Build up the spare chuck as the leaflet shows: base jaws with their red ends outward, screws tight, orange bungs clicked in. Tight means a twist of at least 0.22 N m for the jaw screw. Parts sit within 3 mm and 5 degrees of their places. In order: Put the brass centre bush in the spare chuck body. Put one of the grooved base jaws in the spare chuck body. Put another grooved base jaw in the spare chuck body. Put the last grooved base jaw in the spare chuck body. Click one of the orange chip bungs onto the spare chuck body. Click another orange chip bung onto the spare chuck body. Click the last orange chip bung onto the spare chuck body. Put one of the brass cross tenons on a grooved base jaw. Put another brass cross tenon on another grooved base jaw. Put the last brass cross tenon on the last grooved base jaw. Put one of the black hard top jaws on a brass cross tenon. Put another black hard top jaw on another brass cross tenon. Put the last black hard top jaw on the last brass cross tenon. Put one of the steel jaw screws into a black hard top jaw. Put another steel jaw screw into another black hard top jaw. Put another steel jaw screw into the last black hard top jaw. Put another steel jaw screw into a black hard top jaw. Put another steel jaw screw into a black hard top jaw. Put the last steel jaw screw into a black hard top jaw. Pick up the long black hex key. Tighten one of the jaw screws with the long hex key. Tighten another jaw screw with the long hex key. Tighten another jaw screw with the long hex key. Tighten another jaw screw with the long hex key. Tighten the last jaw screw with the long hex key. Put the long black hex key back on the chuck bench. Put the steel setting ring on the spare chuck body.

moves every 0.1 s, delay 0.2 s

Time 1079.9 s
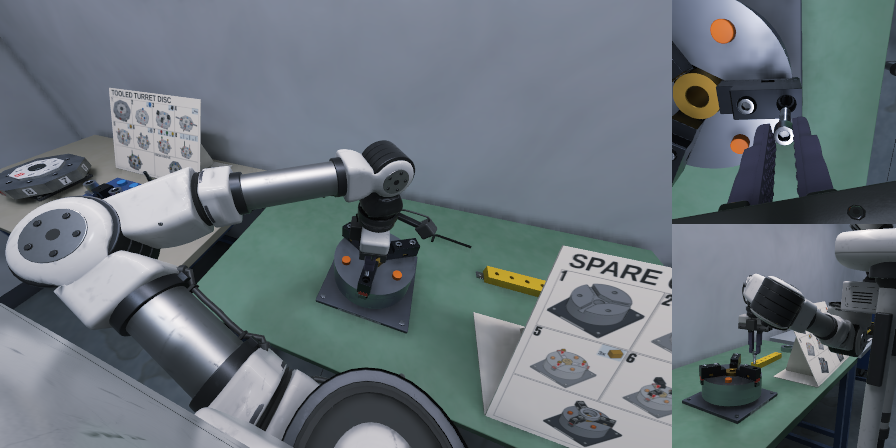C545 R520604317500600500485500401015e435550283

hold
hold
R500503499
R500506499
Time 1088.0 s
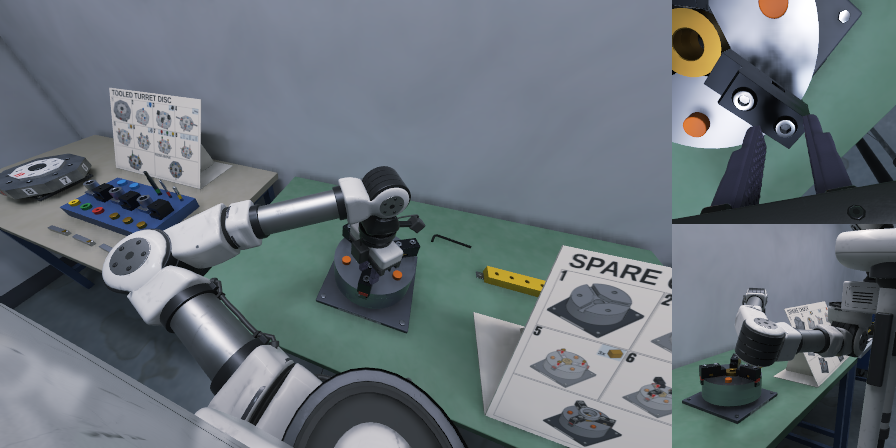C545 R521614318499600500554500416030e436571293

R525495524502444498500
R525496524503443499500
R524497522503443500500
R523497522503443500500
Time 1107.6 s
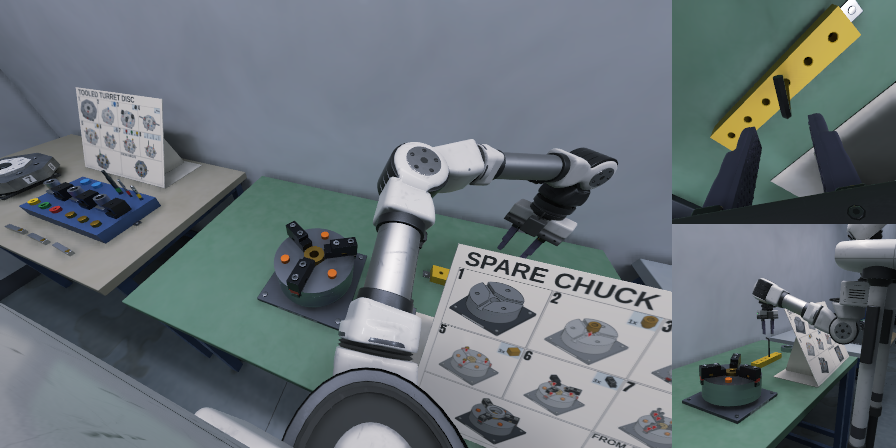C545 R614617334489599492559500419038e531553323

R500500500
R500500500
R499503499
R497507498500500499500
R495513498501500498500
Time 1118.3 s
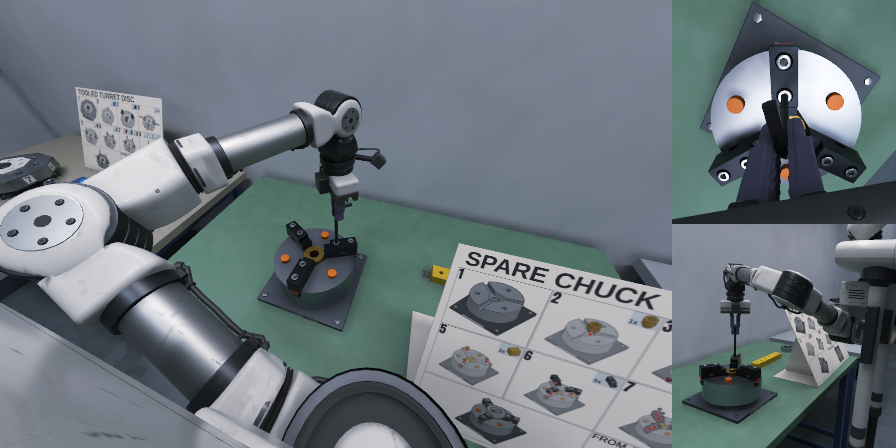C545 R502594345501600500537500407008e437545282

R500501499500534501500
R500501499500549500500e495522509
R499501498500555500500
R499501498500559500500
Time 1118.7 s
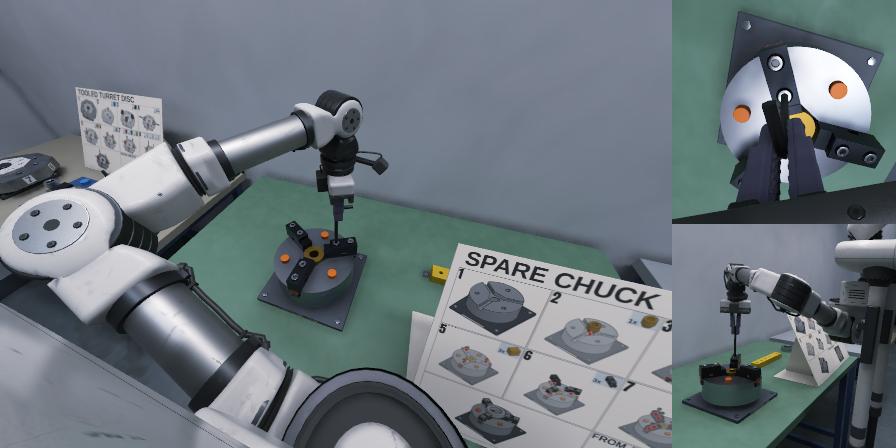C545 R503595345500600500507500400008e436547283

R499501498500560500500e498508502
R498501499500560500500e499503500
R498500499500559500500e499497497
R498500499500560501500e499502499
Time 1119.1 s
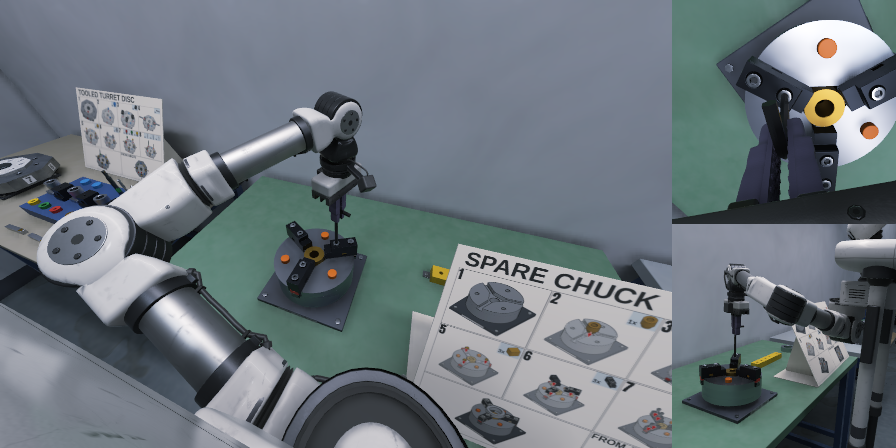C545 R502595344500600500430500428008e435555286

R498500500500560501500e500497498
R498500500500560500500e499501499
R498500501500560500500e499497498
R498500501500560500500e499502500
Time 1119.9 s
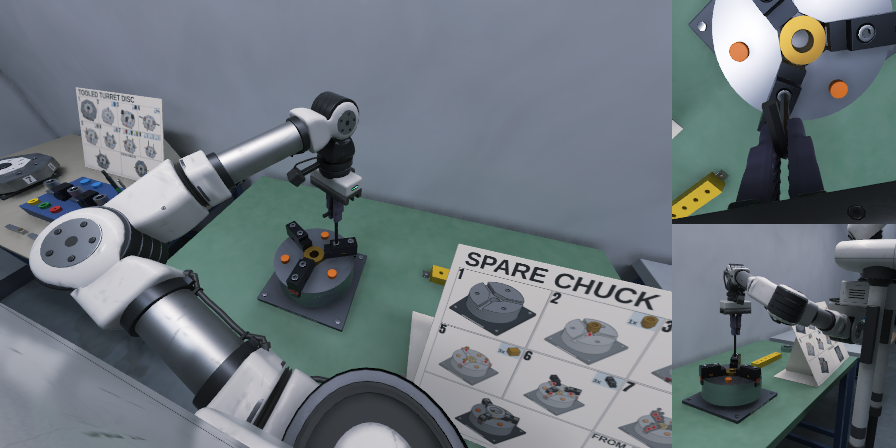C545 R501595344500600500438500579008e434555285

R500500502501560501500e501496499
R500500502501560500500e500502501
R500500502500560500500e501496499
R501500502500560501500e501500502
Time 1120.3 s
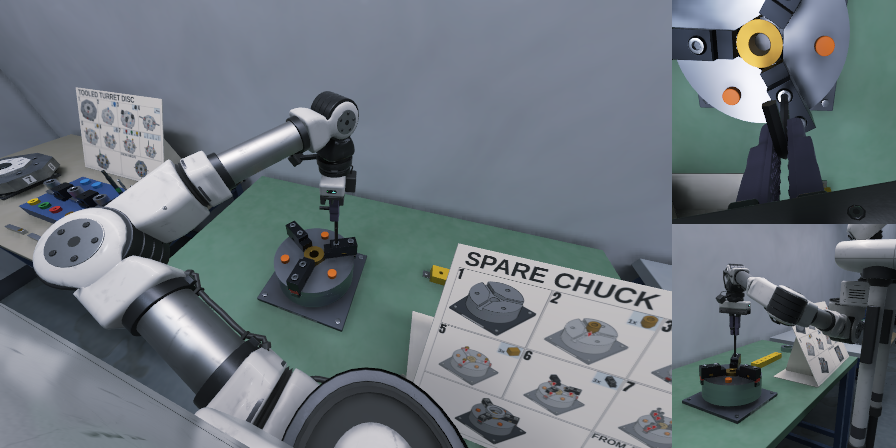C545 R501595345500600500519500598008e434556285

R502500501500560501500e501500502
R502500501500560501500e501500502
R502500501500558500500e501497500
R501500500500552500500e501497500
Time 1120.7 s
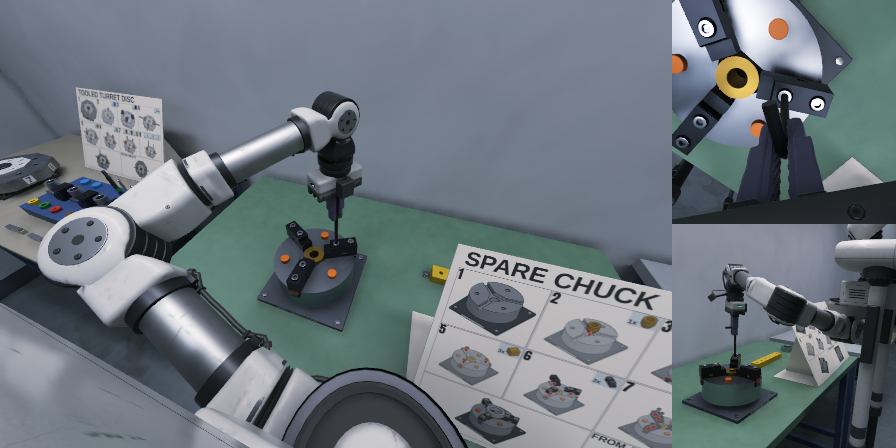C545 R501595345500600500586500550008e435556286

R501500500500544500500
R501500500500527500500
hold
R500500500
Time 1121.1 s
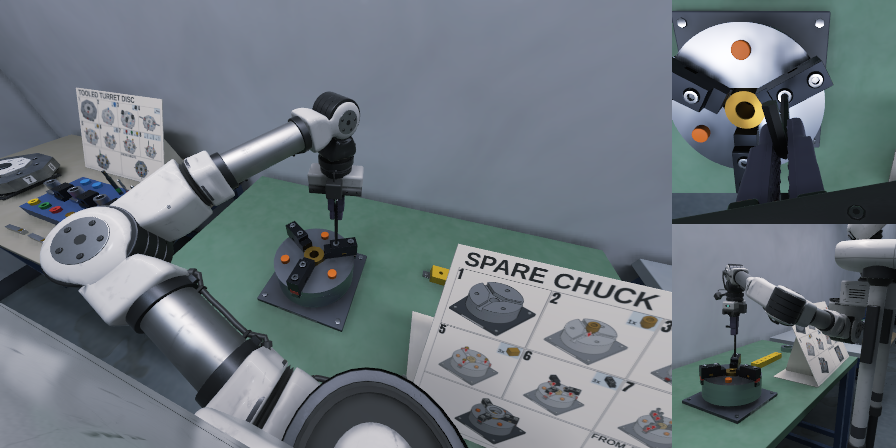C545 R502595346501600500599499483008e435556286

hold
hold
R500499500500497500500
R500498500500494500500
R499495500500488500500
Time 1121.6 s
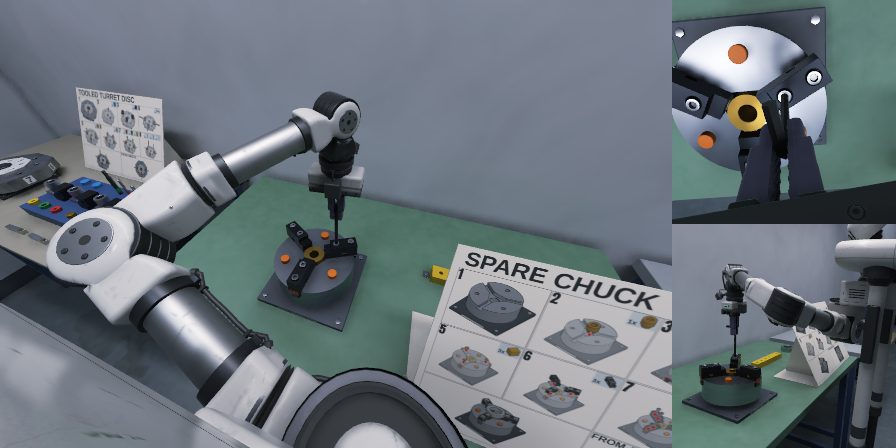C545 R502595346501600500598499480008e435557287

R499493500500481500500
R499494500500466500500e502481492
R499496500500452500500
R498498499500444500500
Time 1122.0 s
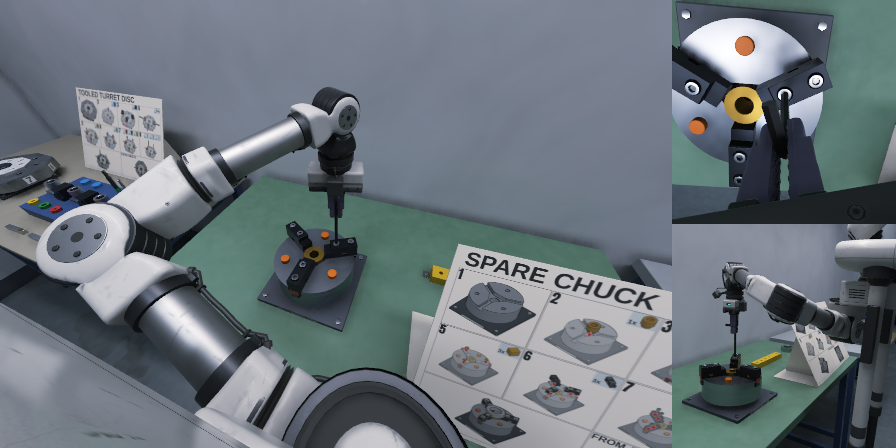C545 R502593346501600500600499502008e435555286

R498500499500442500500e502486492
R498500499500441500500e501493495
R499500498500441500500e499502499
R499499498500441500500e499498497
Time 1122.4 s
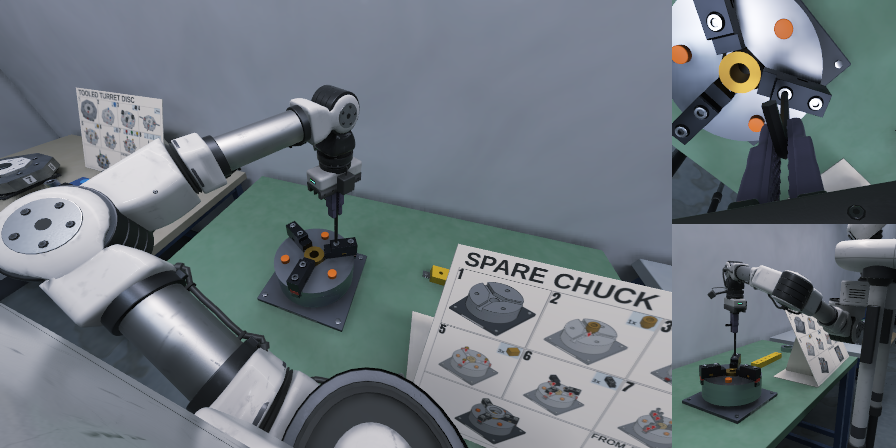C545 R501593345500600500569500573008e436546282

R500500498500442500500e499501499
R500500498500442500500e499500499
R501500498500441500500e499503501
R501500498500441500500e500497498
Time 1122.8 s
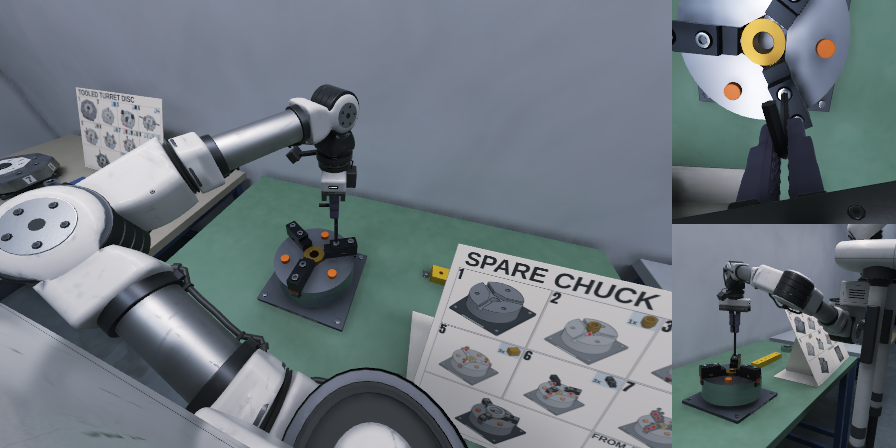C545 R501593345500600500492500600008e436545281

R501500498500441500500e500499499
R501499499500441500500e499502500
R501499499500442500500e500500500
R502500500500442500500e499503502
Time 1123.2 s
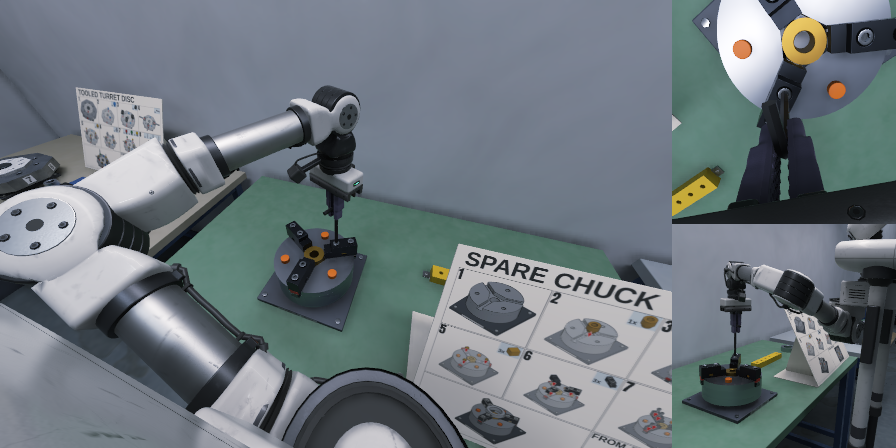C545 R501593344500600500420500560008e436545281

R502500500500441500500e501498500
R502500500500441500500e500501501
R502500500500442500500e501498500
R502501501500449500500e499504503
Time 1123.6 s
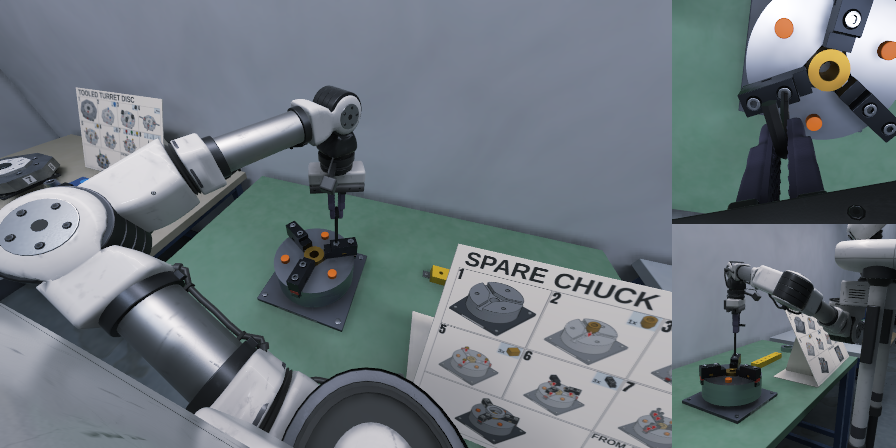C545 R502593344500600500402500481008e436546281

R501502501500458500500
R501502501500475500500e500500500
R500503500500490500500
R500504500
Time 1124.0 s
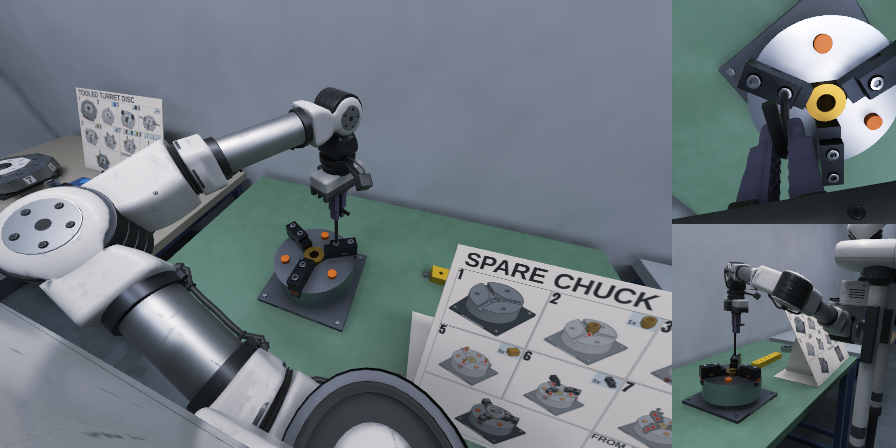C545 R502593344500600500435500424008e436546282

R500504500
R500503500
hold
hold
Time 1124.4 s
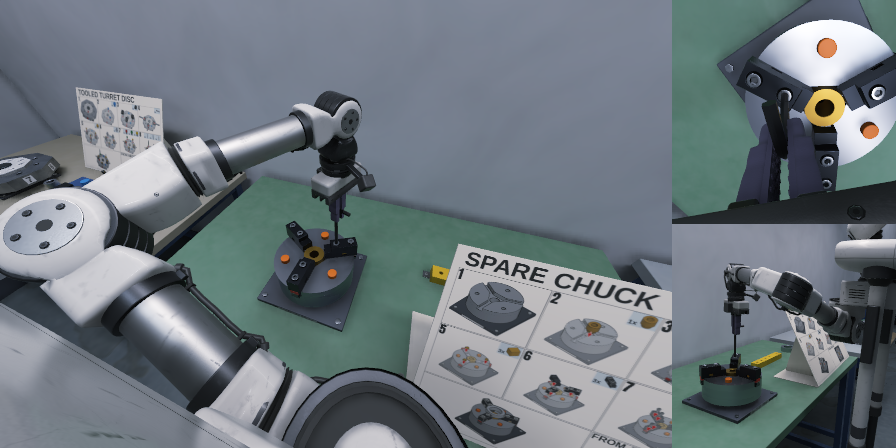C545 R502595344501600500438500422008e436547282

hold
R500500500500515500500
R499500499500532500500
R499500499500546500500
R498501499500554500500
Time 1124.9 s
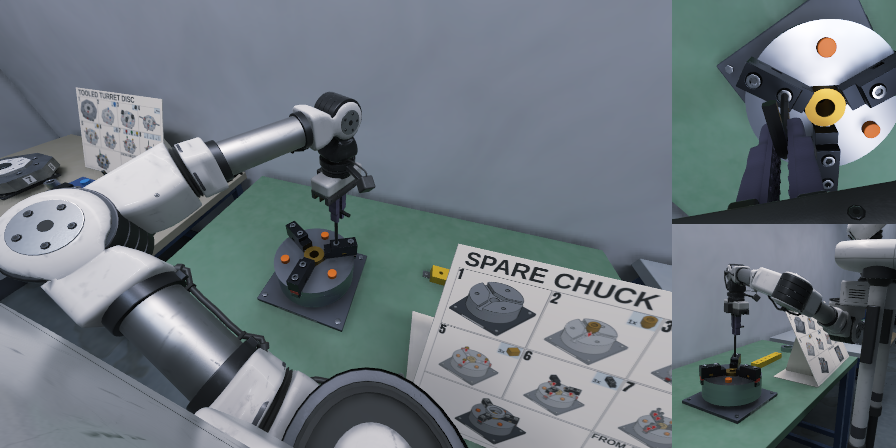C545 R502595344501600500432500426008e436548282

R498501500500557500500
R498501500500558500500e498507501
R498500501500558500500e499500499
R498500501501558500500e499497497
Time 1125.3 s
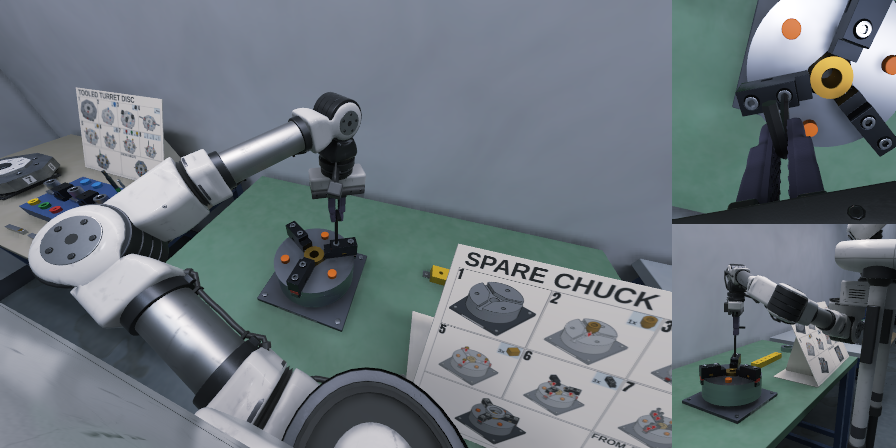C545 R502595344500600500401500490008e434555285

R499500501500558500500
R499500501500558500500e500499499
R499500502500558500500e500500500
R499500502500557500500e500496498
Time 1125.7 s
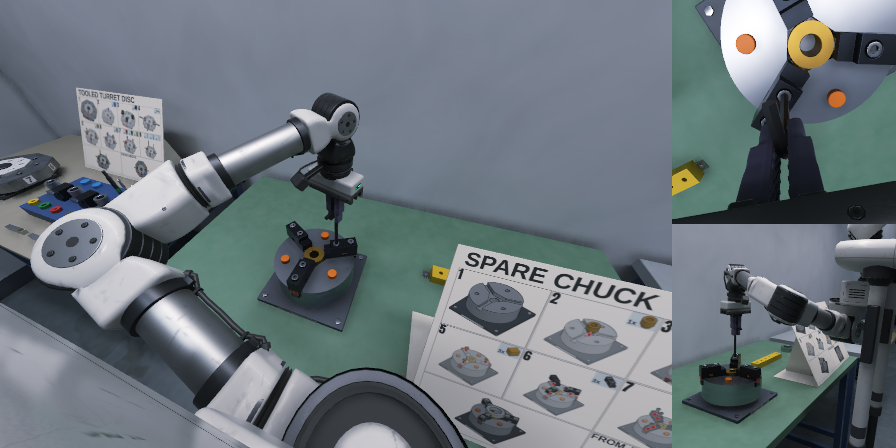C545 R501595344500600500425500566008e434556285

R500500502500557500500e500502501
R500500502500558500500e500500500
R501500502500558500500e500501501
R501500501500558500500e501497500
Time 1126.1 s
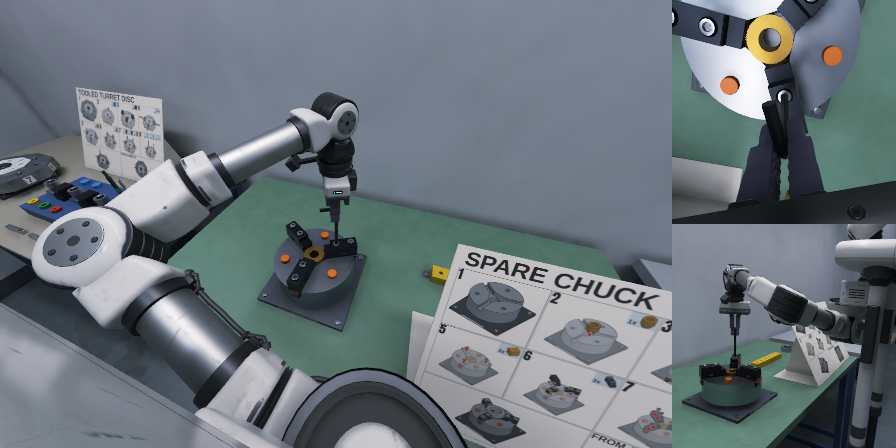C545 R501595345500600500497500600008e434556285

R501500501500558500500e501499501
R501500501500558500500e500503502
R502500501500558500500e501499501
R502500500500558500500
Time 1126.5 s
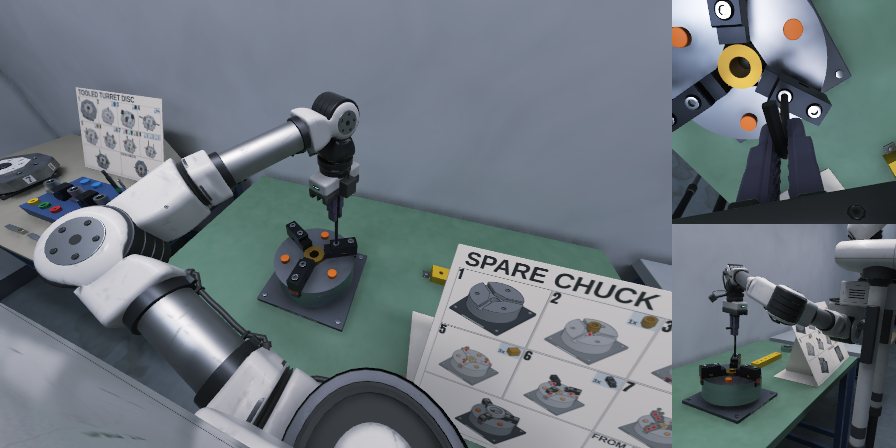C545 R501595345500600500572500569008e435555285

R502500500500558500500e501499501
R502500500500557500500e501499501
R501500499500551500500
R501500499500542500500
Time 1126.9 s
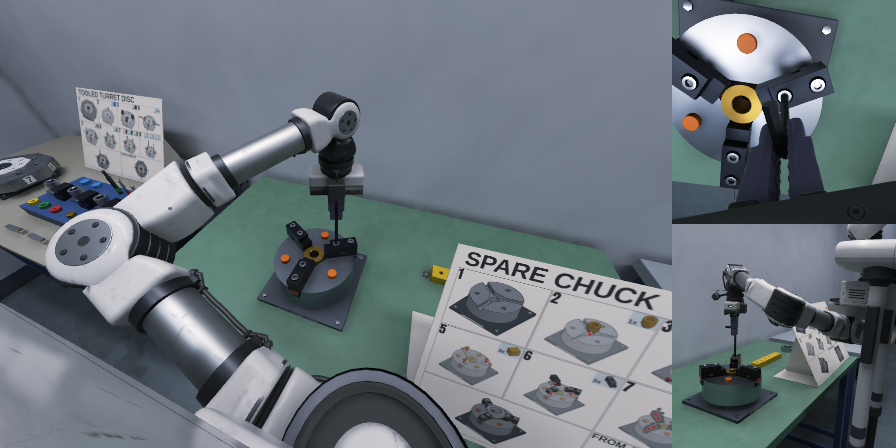C545 R502595345500600500600500494008e435556286

R500500500500525500500
R500500500
hold
hold
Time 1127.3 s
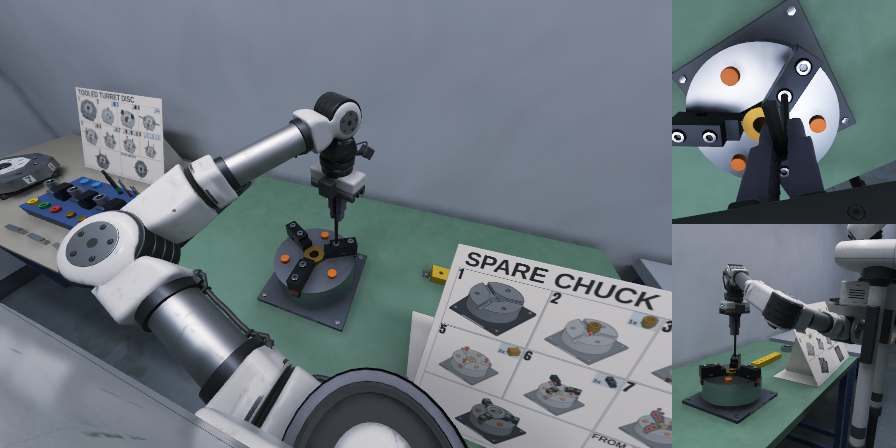C545 R502595345501600500580500440008e435559288

R500499500500497500500
R500497500500493500500
R500494500500486500500
R499493500500478500500
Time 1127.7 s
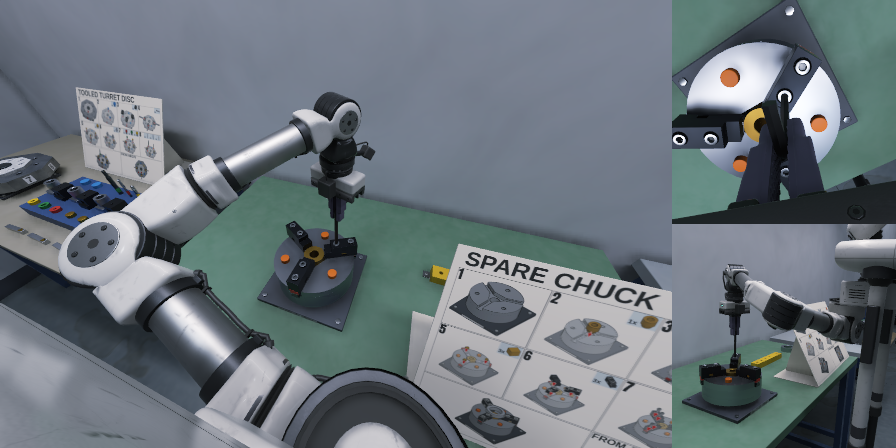C545 R502595345501600500580500440008e435559288

R499495500500463500500
R498497500500449500500
R498499500500442500500e503475489
R498499500500440500500
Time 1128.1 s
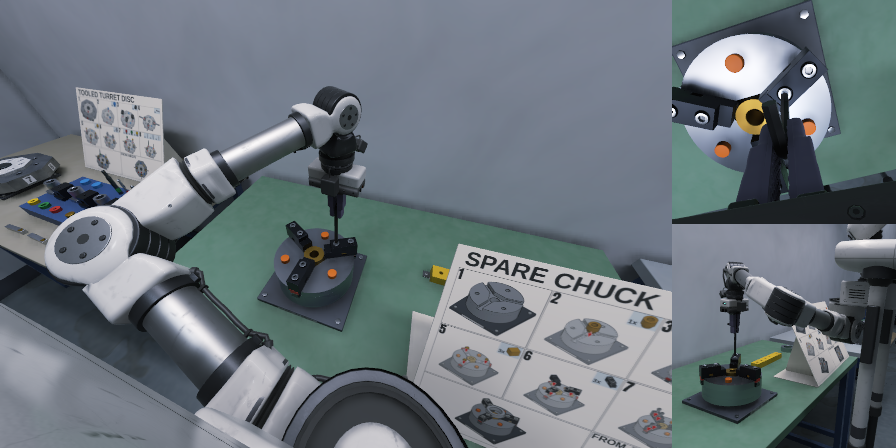C545 R502593345500600500595500469008e435555286

R498499499500439500500e502486493
R499500499500439499500e501493495
R499500499500440499500e499499497
R499500499500440500500e500497498
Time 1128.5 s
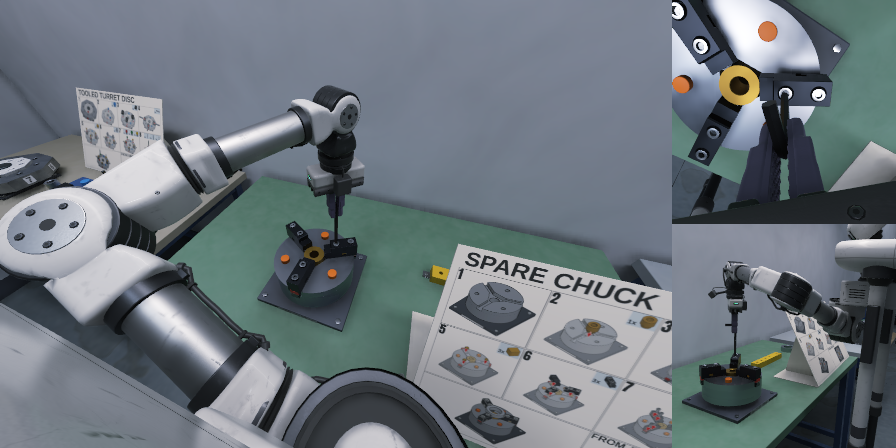C545 R501593345500600500586500551008e436547282

R499500498500439500500e499502500
R500500498500439500500e499500499
R500500498500439500500e499502500
R500499498500439500500e499502500
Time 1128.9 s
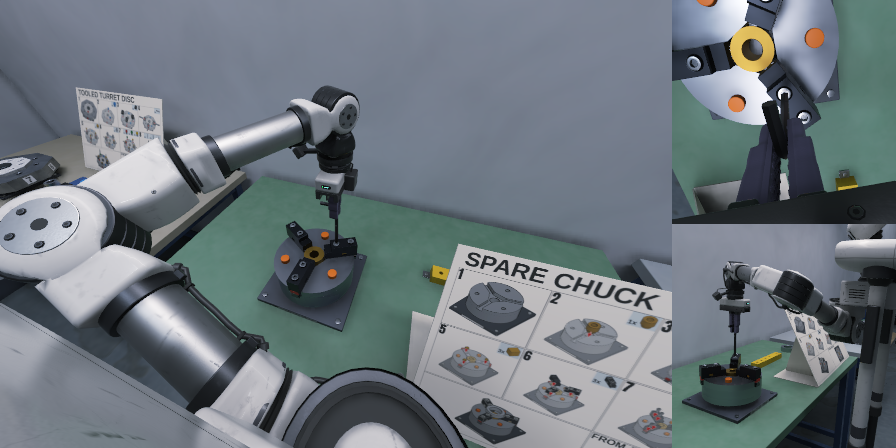C545 R501593345500600500517500598008e436546281

R501500498500439500500e500500499
R501500499500439500500e499502500
R502500499500439500500e501496499
R502500499500440499500e500499500
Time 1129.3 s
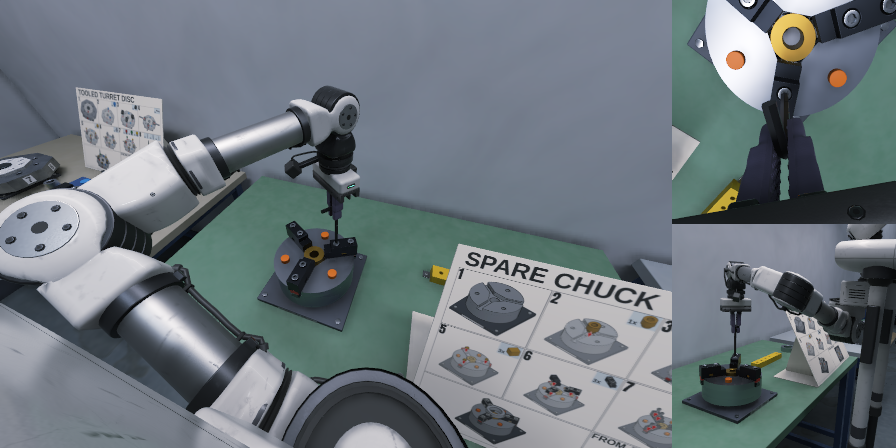C545 R501593344500600500436500577008e436546281

R502499499500440500500e501496499
R502500500500439500500e500501501
R502500501500439500500e501501502
R502500501500439500500e501500501
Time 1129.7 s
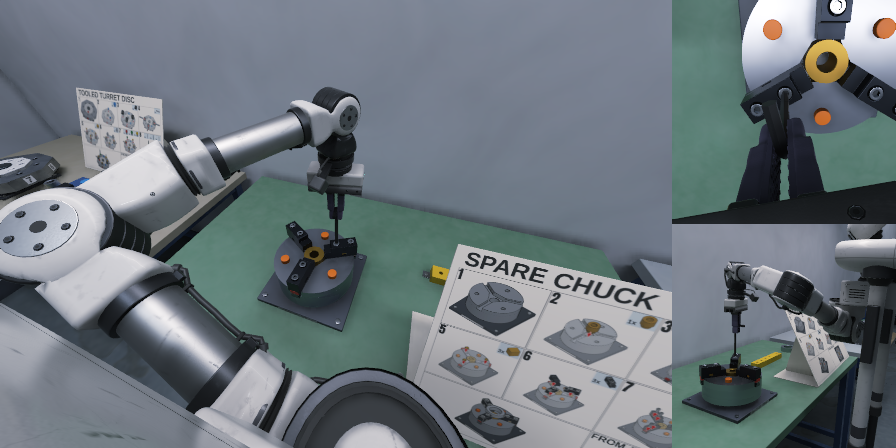C545 R502593344500600500400500502008e436546281

R501499501500439500500e501501502
R501500501500440500500e501498500
R501501502500446500500e500502502
R500502501500456500500e500503502
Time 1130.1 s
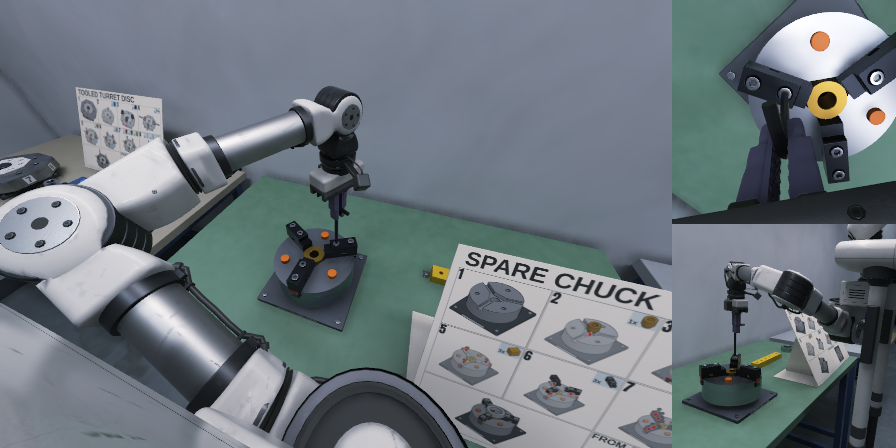C545 R502593344500600500435500424008e437546282

R500502501500474500500
R500503500500490500500
R500504500
R500504500
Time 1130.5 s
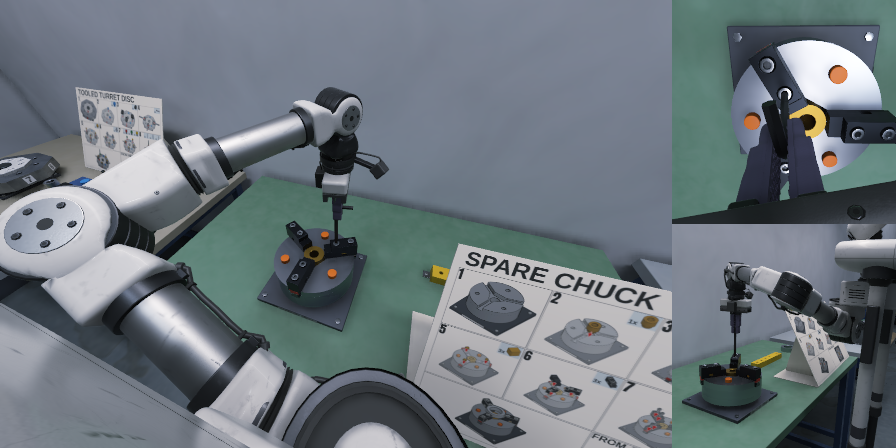C545 R502594344500600500490500400008e437546282

R500503500500500500500
hold
hold
hold
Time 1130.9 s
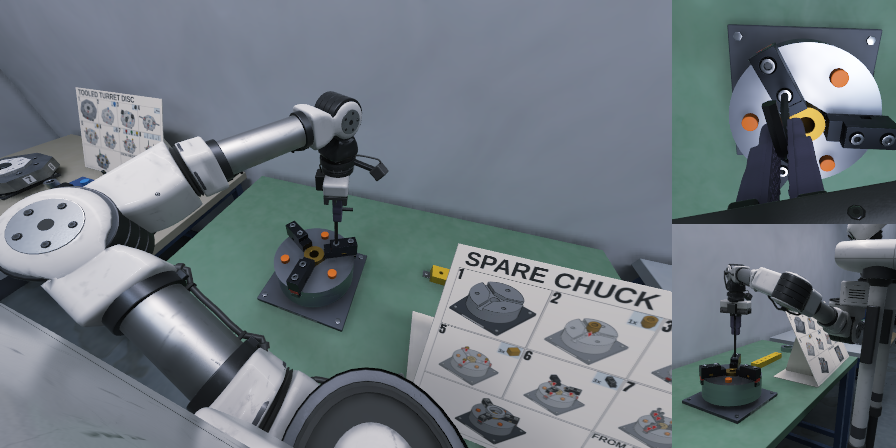C545 R502595344501600500492500400008e436547282

R500500500500516500500
R499500499500534500500
R499501499500548500500
R499501499500555500500
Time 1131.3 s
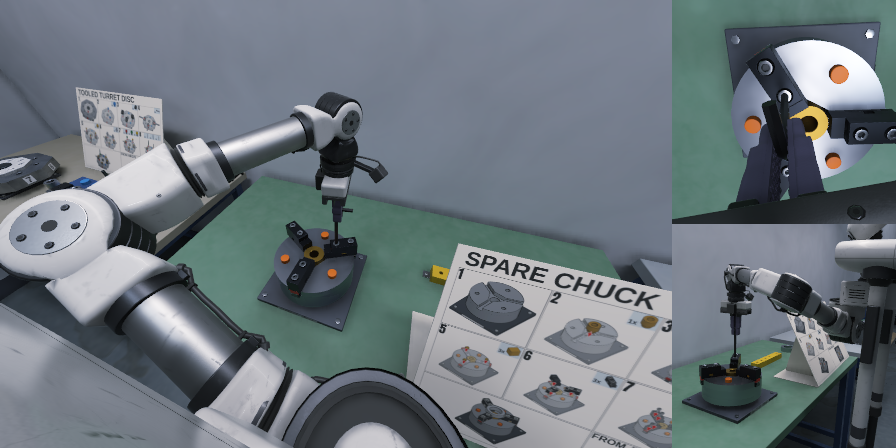C545 R502595344501600500477500403008e436547283

R499501499500559500500e497517506
R498501499500560500500e498509502
R498501499501560500500e498502498
R498500500501560500500e499500498
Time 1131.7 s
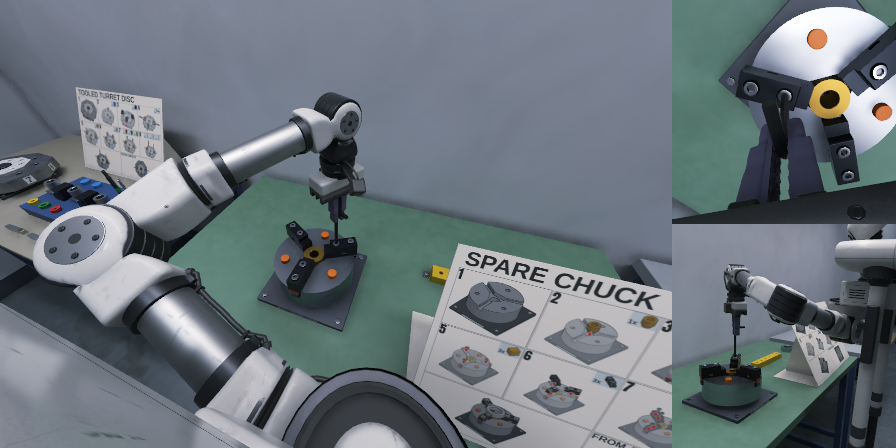C545 R502595344500600499415500447008e435555285

R498500501500560500500e499500499
R498500501500560500500e500499499
R498500501500560500500e500498499
R499500501501560500500e500499499
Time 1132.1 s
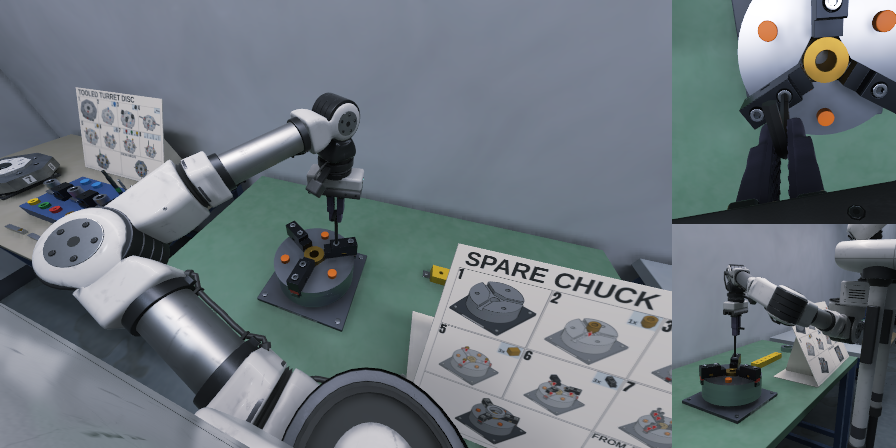C545 R501595344500600499404501529008e434556285

R499500502500559500500e500499500
R499500502500559500500e500500500
R500500502500560500500e500505503
R500500502501560500500e500500500
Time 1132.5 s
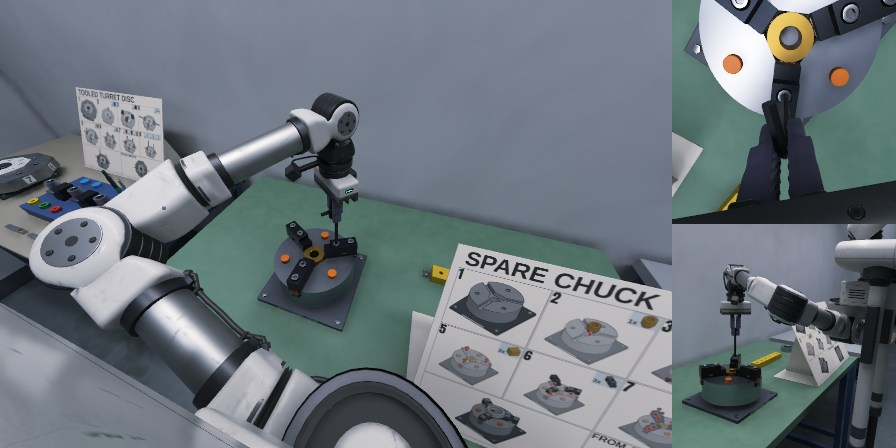C545 R501596344500600500459500591008e434555285

R500500502500560500500e500501501
R501500502500560500500e501497500
R501500502500560500500
R502500501500560500500e501498501
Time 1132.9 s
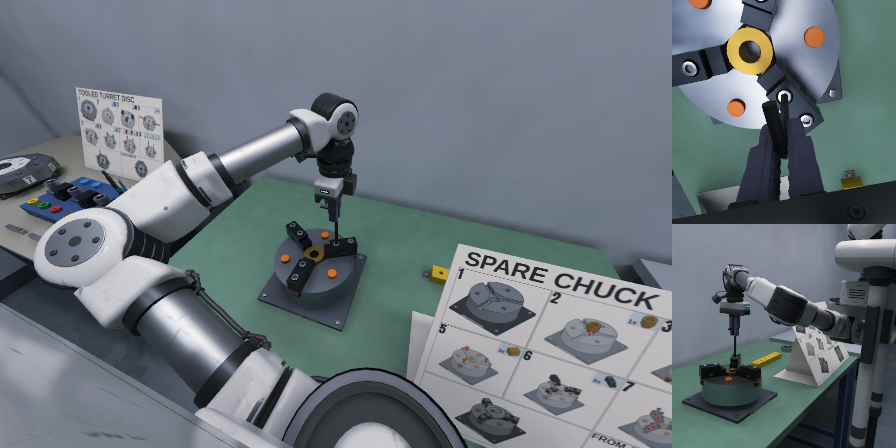C545 R501596345500600500542500591008e434556285

R502500501500560500500e500501501
R502500500501560500500e501496499
R502500500500560500500e500502501
R502500500500558500500
